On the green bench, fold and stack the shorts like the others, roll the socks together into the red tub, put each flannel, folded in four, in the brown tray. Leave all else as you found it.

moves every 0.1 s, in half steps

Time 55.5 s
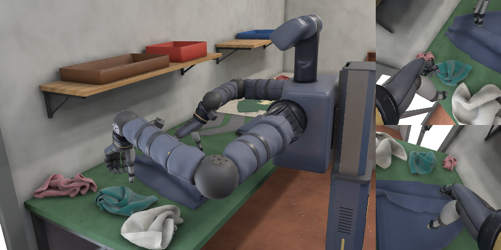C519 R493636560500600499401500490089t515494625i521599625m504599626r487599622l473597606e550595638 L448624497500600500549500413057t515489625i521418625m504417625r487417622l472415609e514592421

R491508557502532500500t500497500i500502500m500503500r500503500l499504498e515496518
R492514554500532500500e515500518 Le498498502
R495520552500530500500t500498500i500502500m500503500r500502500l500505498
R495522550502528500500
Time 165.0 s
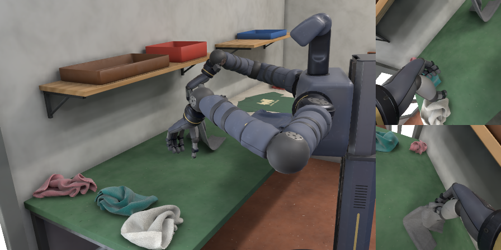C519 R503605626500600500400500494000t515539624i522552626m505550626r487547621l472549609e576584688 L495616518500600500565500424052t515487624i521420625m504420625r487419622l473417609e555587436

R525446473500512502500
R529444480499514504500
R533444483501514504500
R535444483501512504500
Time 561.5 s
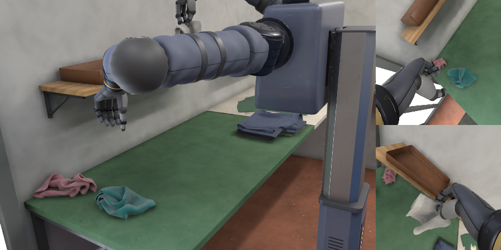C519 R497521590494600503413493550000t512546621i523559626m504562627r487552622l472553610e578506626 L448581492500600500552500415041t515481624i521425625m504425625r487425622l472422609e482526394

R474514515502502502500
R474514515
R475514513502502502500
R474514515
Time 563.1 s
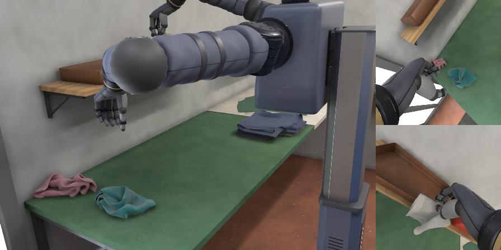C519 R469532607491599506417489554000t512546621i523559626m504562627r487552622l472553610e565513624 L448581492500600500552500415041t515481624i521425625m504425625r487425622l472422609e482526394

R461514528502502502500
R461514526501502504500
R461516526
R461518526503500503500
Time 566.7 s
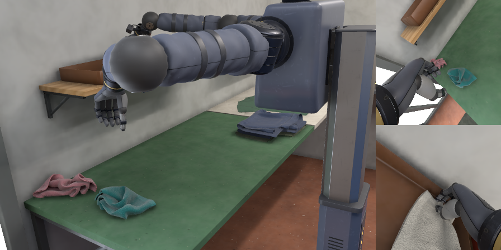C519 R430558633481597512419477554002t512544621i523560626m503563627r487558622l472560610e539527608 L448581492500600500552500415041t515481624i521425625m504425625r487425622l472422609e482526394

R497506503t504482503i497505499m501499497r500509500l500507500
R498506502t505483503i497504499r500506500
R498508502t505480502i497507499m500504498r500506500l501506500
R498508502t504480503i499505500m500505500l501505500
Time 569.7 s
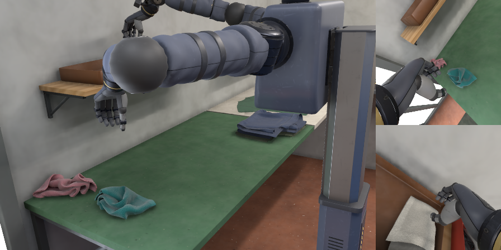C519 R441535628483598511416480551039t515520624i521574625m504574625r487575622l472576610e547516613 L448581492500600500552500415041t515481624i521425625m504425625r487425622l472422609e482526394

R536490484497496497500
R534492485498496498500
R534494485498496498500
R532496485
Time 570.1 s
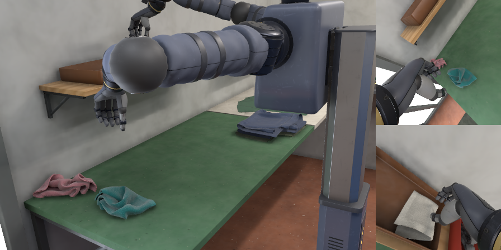C519 R448533625484598509415482549039t515520624i521574625m504574625r487575622l472576610e553516618 L448581492500600500552500415041t515481624i521425625m504425625r487425622l472422609e482526394

R521500490
hold
hold
hold
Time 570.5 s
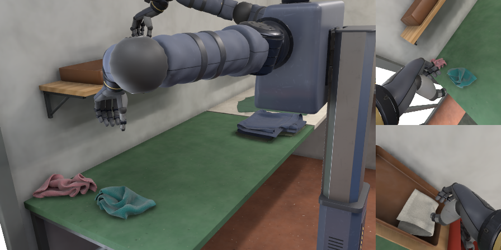C519 R451533624485598509414482549039t515520624i521574625m504574625r487575622l472576610e555516619 L448581492500600500552500415041t515481624i521425625m504425625r487425622l472422609e482526394

hold
R527502490498494498500e522490511
R556502480499490496500i500501500
R569500476499490496500
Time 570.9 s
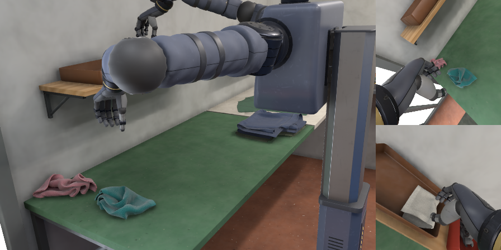C519 R458533621486599508412484545039t515520624i521574625m504574625r487575622l472576610e560516622 L448581492500600500552500415041t515481624i521425625m504425625r487425622l472422609e482526394

R569500476497490495500
R567502476497488495500
R565504474497488495500t500499500m500501500r500501500l500501500
R566504472497488493500
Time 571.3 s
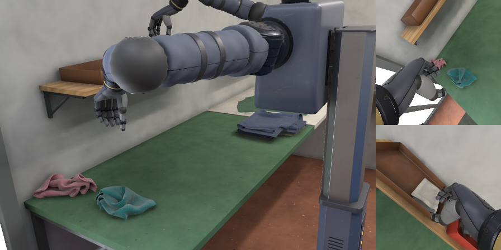C519 R472533616488599506408487538040t515519624i521575625m504575625r487575622l472577610e571517627 L448581492500600500552500415041t515481624i521425625m504425625r487425622l472422609e482526394

R568504470495488493500e546492512
R569504468495486493500
R567504468497484493500
R561508465497482493500
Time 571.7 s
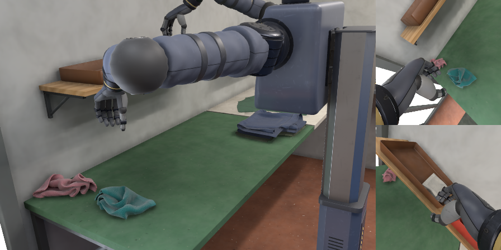C519 R486534609492600503404492528041t515519624i521575625m504575625r487575622l472577610e582518630 L448581492500600500552500415041t515481624i521425625m504425625r487425622l472422609e482527394

R558516462497480493500
R558534460499476494500
R559552458499474496500
R559570458499472496500
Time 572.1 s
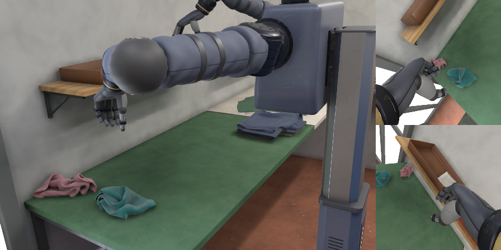C519 R497540601495600502401495513041t515519624i521575625m504575625r487575622l472577610e592522632 L448581492500600500552500415041t515481624i521425625m504425625r487425622l472422609e482527394

R557584457499472496500e552526504
R550594460499472496500e549524501
R543598464499472496500
R534596469499474494500
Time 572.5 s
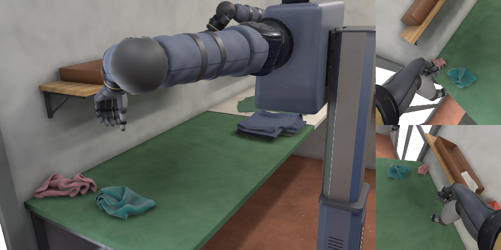C519 R509561592499600501401499490041t515519624i521575625m504575625r487575622l472577610e603528632 L448581492500600500552500415041t515481624i521425625m504425625r487425622l472422609e482526394

R525590473499476496500
R516582475498478498500
R508572475498480498500
R501568469500482500500
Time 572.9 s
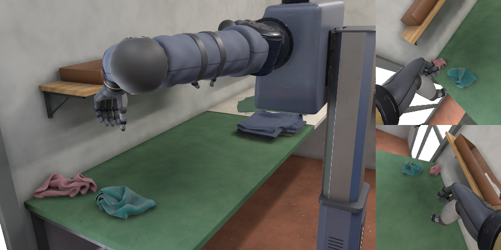C519 R512578586501600500403501474041t515519624i521575625m504575625r487575622l472577610e605535632 L448581492500600500552500415041t515481624i521425625m504425625r487425622l472422609e482526394

R493564466500484500500
R488562461500486500500
R482560459500486500500e461518500
R482558459500486500500
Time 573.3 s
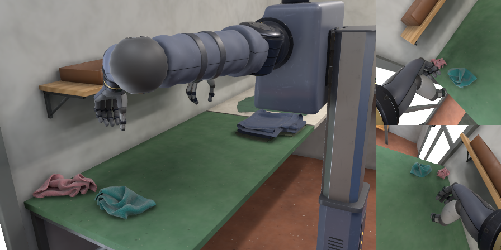C519 R510591578501600500407501463041t515519624i521575625m504575625r487575622l472577610e599540632 L448581492500600500552500415041t515481624i521425625m504425625r487425622l472422609e482526394

R480554461500486500500
R480552461500488502500
R480548463500490502500
R487530477500494500500
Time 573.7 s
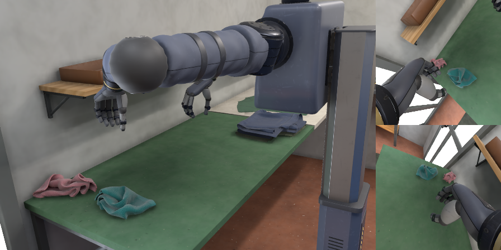C519 R506601570501600500410501455041t515519624i521575625m504575625r487575622l472577610e590546630 L448581492500600500552500415041t515481624i521425625m504425625r487425622l472422609e482526394

R495512493
hold
R502502500
L502504502500502500500
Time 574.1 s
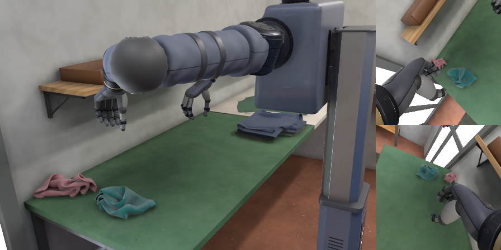C519 R505601570501600500411501455041t515519624i521575625m504575625r487575622l472577610e589547630 L448581492500600500552500415041t515481624i521425625m504425625r487425622l472422609e482526394

L503516507500510500500
L504528511500518500500
L505536513500522500500
L509538516500524500500
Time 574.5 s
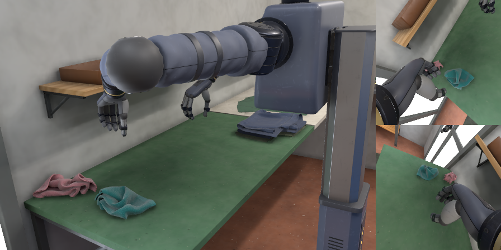C519 R505601569501600500411501455041t515519624i521575625m504575625r487575622l472577610e589547630 L449587494500600500540500408041t515481624i521425625m504425625r487425622l472422609e480526396

L509540516500524500500
L510544519500526500500
L510550521500530500500
L509554523502532500500
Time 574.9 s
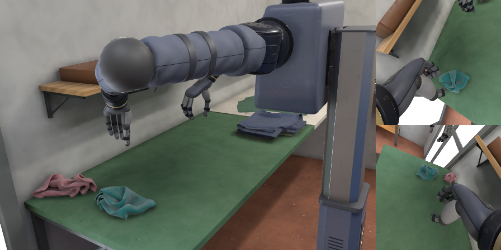C519 R505601569501600500411501455041t515519624i521575625m504575625r487575622l472577610e589547630 L451596499500600500520500402041t515481624i521425625m504425625r487425622l472422609e476527401

L509556523502532500500
L511558525500534500500
L512562527500536502500
L512564527500536502500
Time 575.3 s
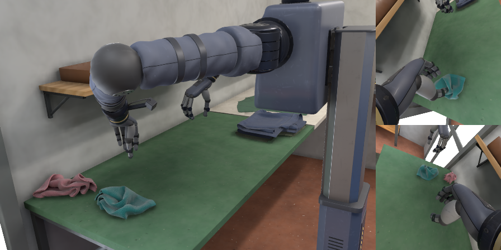C519 R505601569501600500411501455041t515519624i521575625m504575625r487575622l472577610e589547630 L453609504500600500495500400041t515481624i521425625m504425625r487425622l472422609e470530409

L514564528500534500500e473520545
L514564528500534500500l501501500e475524546
L512564527502532500500e477526550
L512564527502532500500e481534547
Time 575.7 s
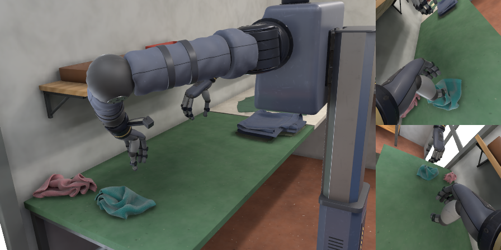C519 R505601569501600500411501455041t515519624i521575625m504575625r487575622l472577610e589547630 L456622510500600500471500404041t515481624i521425625m504425625r487425622l473423609e464536420

L510558527500530500500
L513556525500528500500t500499500r500501500
L511554525500524500500t500495499i500502500m500501500
L511552523500524500500t500499500i501500500m500499500
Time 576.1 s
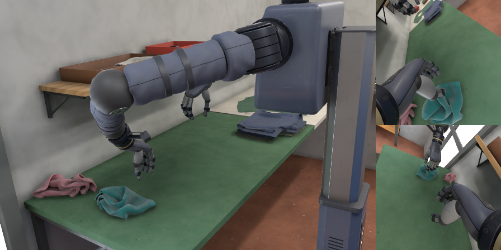C519 R505601570501600500411501455041t515519624i521575625m504575625r487575622l472577610e589547630 L458634516501600500452500412038t515479624i521426625m504425625r487425622l473423609e461545430

L509550523502522502500i500501500m500501500
L510544521502520502500
L506528512500512500500
L501510504500504500500
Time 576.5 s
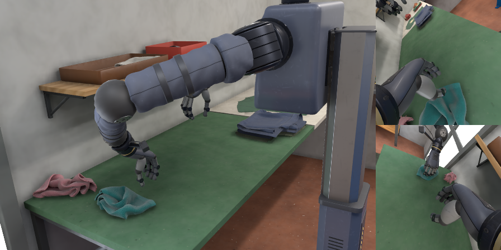C519 R505601570501600500411501455041t515519624i521575625m504575625r487575622l472577610e589547630 L460641519500600500442500418039t515480624i521426625m504426625r487425622l473423609e461552437

hold
hold
hold
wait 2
L498502500
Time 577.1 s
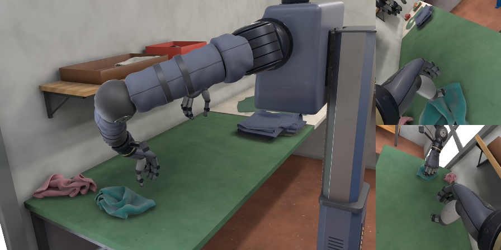C519 R505601570501600500411501455041t515519624i521575625m504575625r487575622l472577610e589547630 L460641519500600500442500419039t515480624i521426625m504426625r487425622l473423609e461552437

hold
hold
hold
L505514495498506502500
L510524492495514503500
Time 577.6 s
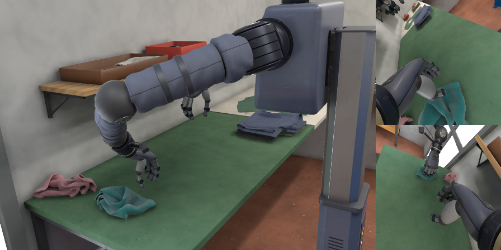C519 R505601569501600500411501455041t515519624i521575625m504575625r487575622l472577610e589547630 L461642518499600499440499420039t515480624i521426625m504426625r487425622l473423609e461552437

L512532490495518505500e496498518
L510534490495518505500
L508538492492520506500
L507542495493520505500
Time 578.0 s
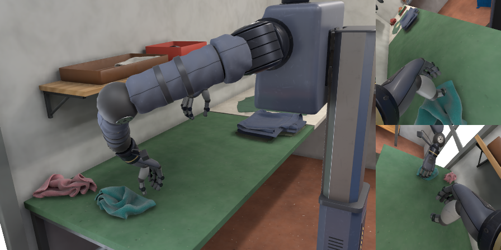C519 R505601570501600500411501455041t515519624i521575625m504575625r487575622l472577610e589547630 L462650516495600495429493430039t515480624i521426625m504426625r487425622l473423609e461554442

L502540498497512503500
L500538498500504502500
L500534500
L502530500
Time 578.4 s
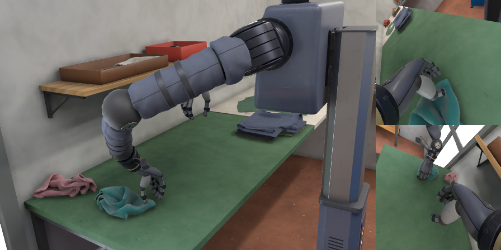C519 R505601569501600500411501455041t515519624i521575625m504575625r487575622l472577610e589547630 L463657516494600494427491433039t515480624i521426625m504426625r487425622l473423609e462559445

L500518500
L500508500
hold
hold
L500506500
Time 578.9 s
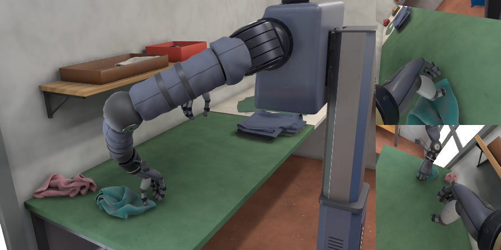C519 R505601570501600500411501455041t515519624i521575625m504575625r487575622l472577610e589547630 L463658516494600494427491433039t515480624i521426625m504426625r487425622l473423609e463561446

L498510500
L500512500
L500512500
L500512500
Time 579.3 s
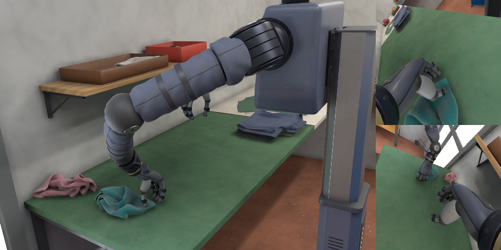C519 R505601570501600500411501455041t515519624i521575625m504575625r487575622l472577610e589547630 L463660516494600494427491433039t515481624i521427625m504426625r487425622l473423609e463562447

L500512500
Li500499500
L498508498
L497508497t500496499i500500501r500505500l500506500
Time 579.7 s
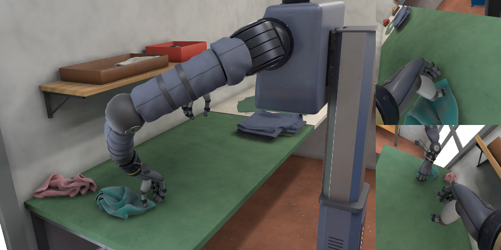C519 R505601569501600500411501455041t515519624i521575625m504575625r487575622l472577610e589547630 L463660516494600494427492433040t515481624i521427625m504426625r487426622l473423609e463562447

L495508495t501486498i500506500m500503500
L495508495t502475494i500512498m500506499
L494508492t504463486i499521494m500511497r500503500l500502500
Lt503472489i499517495m500510497r500505500l500504500
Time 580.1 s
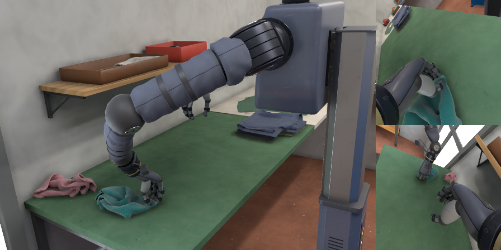C519 R505601570501600500411501455041t515519624i521575625m504575625r487575622l472577610e589547630 L462661515494600494427491432005t518455618i520438623m504433623r487431622l473429610e463562446

L495506497t503477489i499517494m500511497r500506500l500505500
L495506497t502480490i500517494m500510498r500506500l500506500
L495508495r500505500l500505500
L495508495t502478488i500520493m501509497r500504500l500504500
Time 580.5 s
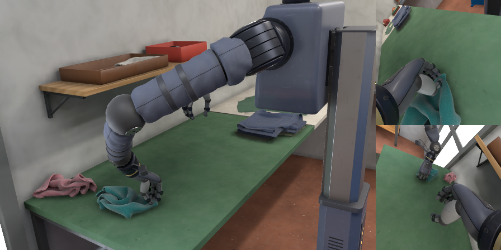C519 R506601570501600500411501455041t515519624i521575625m504575625r487575622l472577610e589547630 L461661515494600495427492432001t518453618i521438624m504438624r487438622l473436610e464563446

L494508492t502480489m501509497r500504500l500504500
Lt502477487i499522492m500510497
L494510490t502476486i499523491m500511496r500503500l500503500
L492510490t502475485i499524491m500511496
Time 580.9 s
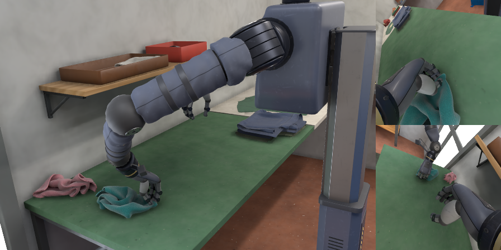C519 R506601570501600500411501455041t515519624i521575625m504575625r487575622l472577610e589547630 L461660514494600495427492433000t518453619i520438624m504439624r487442622l472440610e464563446

L492510492m501511496r500502500l500502500
L492510492t503474484i500525490m501511495r500502500l500502500
L489512493i502525490m501512495
L492512492t503473484r500502500l500502500
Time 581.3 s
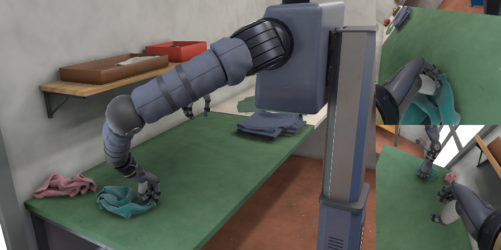C519 R505601570501600500411501455041t515519624i521575625m504575625r487575622l472577610e589547630 L460660513494600495427492433000t518453619i519439625m505440625r487444622l472442610e464563445

Li499526489
L495510497m500512495
Lt504472483r500501500l500501500
L497510497
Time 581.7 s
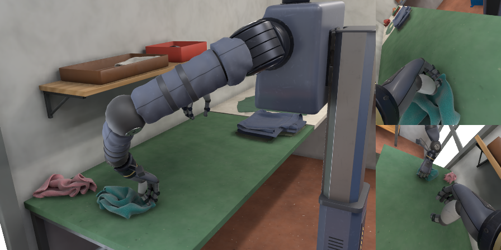C519 R505601570501600500411501455041t515519624i521575625m504575625r487575622l472577610e589547630 L460660513494600495427492433000t517453620i518438625m504440625r487445622l472443610e464563445

Li501527489m501513494r500501500
Ll500501500
Lt503471482r500501500
L499510494i499527488m500514494r500501500l500501500
hold
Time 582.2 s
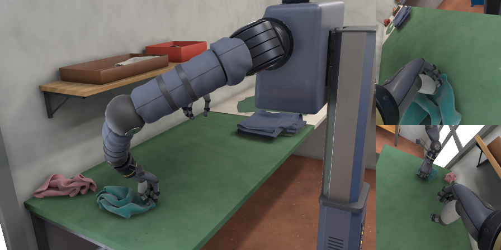C519 R505601570501600500411501455041t515519624i521575625m504575625r487575622l472577610e589547630 L459660514494600495427492432000t519453620i521439626m505440625r487446622l472445610e464563445

L497500493r500501500l500501500
L492480492t503470481i499528487r500501500
L489460495
L490450498
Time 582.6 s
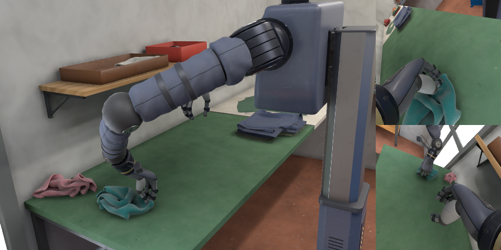C519 R505601569501600500411501455041t515519624i521575625m504575625r487575622l472577610e589547630 L458656512494600494427491432000t519453620i521439626m504441626r487447622l472445610e463560442

L491448496m501514493r500501500
L490444498498500500500e489456483
L492442498e489454485
L494442501e492456482
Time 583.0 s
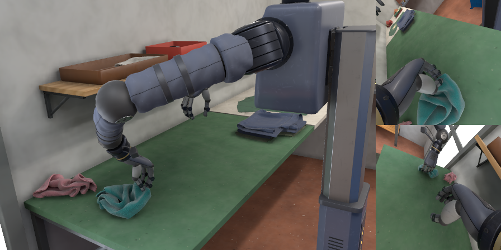C519 R505601570501600500411501455041t515519624i521575625m504575625r487575622l472577610e589547630 L456643512493600494427491433000t519453620i522439626m506441626r487448622l472446610e461552439

L494440501
L493434503500498498500
L495430503503496497500
L497428505503496497500
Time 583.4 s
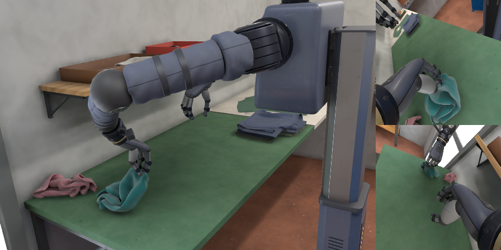C519 R505601570501600500411501455041t515519624i521575625m504575625r487575622l472577610e589547630 L455629512495600494428492431000t519453620i522439626m506440626r487448622l472446610e460545434

L496424507503498497500e498458481
L496422507503496497500e497456485
L496422507503496495500
L500420508503496495500
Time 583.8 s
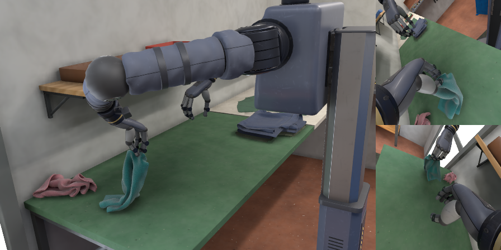C519 R505601570501600500411501455041t515519624i521575625m504575625r487575622l472577610e589548630 L454612514497600497429496430000t519453620i522439626m506440626r487448622l472446610e460538431

L501420506503496497500
L503422507503496497500
L505424507503496497500e503466488
L508426510500496498500e502462492
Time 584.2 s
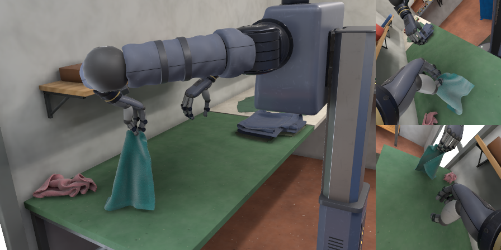C519 R505601569501600500411501455041t515519624i521575625m504575625r487575622l472577610e589547630 L455595515500600499431499427000t519453620i522439626m506440626r487448622l472446610e461532428

Re500492502 L510430510500496500500e501462496
L514432511500496500500
L516434512500496500500
L518438512500496500500
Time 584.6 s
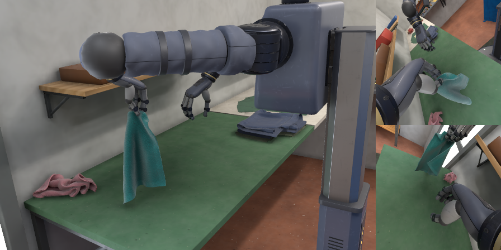C519 R505601570501600500411501455041t515519624i521575625m504575625r487575622l472577610e589547630 L458579518500600499434499425000t519453620i522439626m506440626r487448622l472446610e461525427

L518444512500496500500
L520446513500496500500
L520448513500496500500e500470508
L520450513e503466507
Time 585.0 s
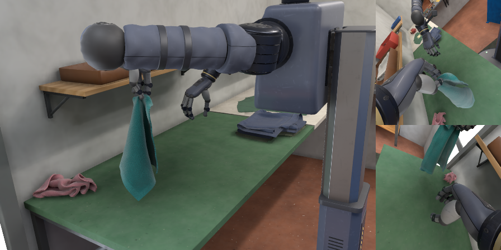C519 R505601570501600500411501455041t515519624i521575625m504575625r487575622l472577610e589547630 L462567520499600499436499423000t519453620i522439626m506440626r487448622l472446610e461521428

L520452513500496500500
L520456511
L514464509500498498500
L507486504
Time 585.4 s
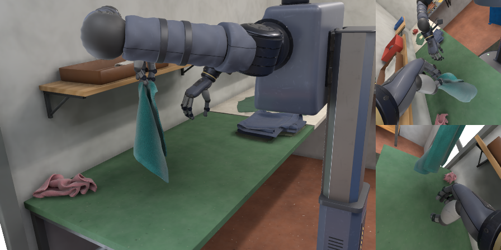C519 R505601570501600500411501455041t515519624i521575625m504575625r487575622l472577610e589547630 L466558523500600499437499422000t519453620i522439626m506440626r487448622l472446610e461516429

L502498500
hold
hold
hold
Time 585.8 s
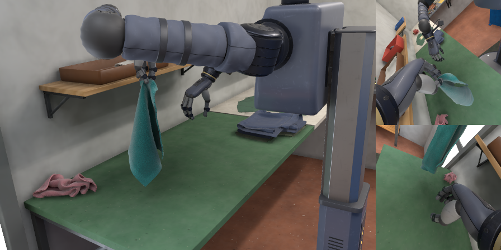C519 R505601570501600500411501455041t515519624i521575625m504575625r487575622l472577610e589547630 L466557523500600499437500422000t519453620i522439626m506440626r487448622l472446610e461516429

hold
hold
hold
hold
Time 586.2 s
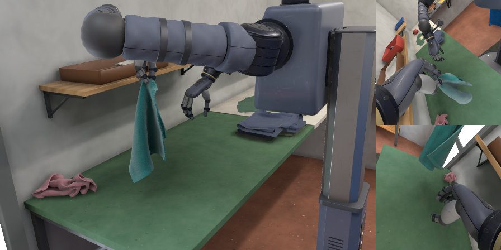C519 R505601570501600500411501455041t515519624i521575625m504575625r487575622l472577610e589547630 L466557523500600499437500422000t519453620i522439626m506440626r487448622l472446610e461516429

hold
hold
hold
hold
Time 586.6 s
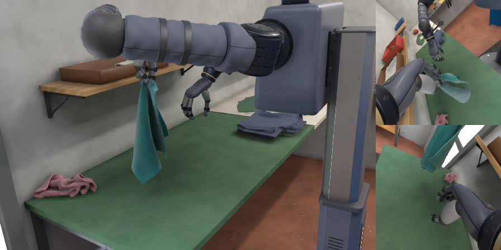C519 R505601570501600500411501455041t515519624i521575625m504575625r487575622l472577610e589547630 L466557523500600499437500422000t519453620i522439626m506440626r487448622l472446610e461516429

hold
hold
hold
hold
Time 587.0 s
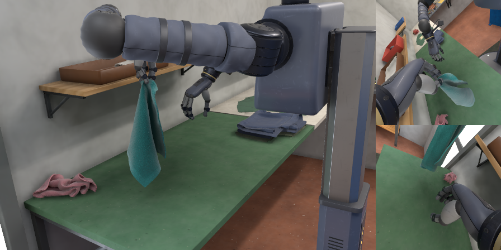C519 R505601570501600500411501455041t515519624i521575625m504575625r487575622l472577610e589547630 L466557523500600499437500422000t519453620i522439626m506440626r487448622l472446610e461516429

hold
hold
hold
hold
